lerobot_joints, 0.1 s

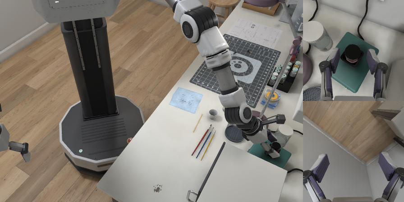R joints 118 0 68 0 -49 0, 680 -247 277, 0 0 -100, 0 100 0, 96. L joints 83 19 40 102 31 113, 714 597 101, 31 67 -68, 91 -41 0, 56. Torso joints 770. Camera 1133 33 941, -65 17 -74, 24 97 1
{"right_j1.pos": 117.6, "right_j2.pos": 0.0, "right_j3.pos": 68.2, "right_j4.pos": -0.1, "right_j5.pos": -49.2, "right_j6.pos": 0.1, "right_grip.pos": 100, "left_j1.pos": 83.0, "left_j2.pos": 18.6, "left_j3.pos": 39.7, "left_j4.pos": 102.4, "left_j5.pos": 31.5, "left_j6.pos": 113.2, "left_grip.pos": 58, "t1.pos": 770.1}

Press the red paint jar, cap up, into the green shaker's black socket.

{"right_j1.pos": 117.6, "right_j2.pos": 0.0, "right_j3.pos": 68.3, "right_j4.pos": 0.0, "right_j5.pos": -49.1, "right_j6.pos": 0.1, "right_grip.pos": 100, "left_j1.pos": 87.8, "left_j2.pos": 19.0, "left_j3.pos": 46.5, "left_j4.pos": 97.4, "left_j5.pos": 31.9, "left_j6.pos": 117.5, "left_grip.pos": 72, "t1.pos": 770.2}
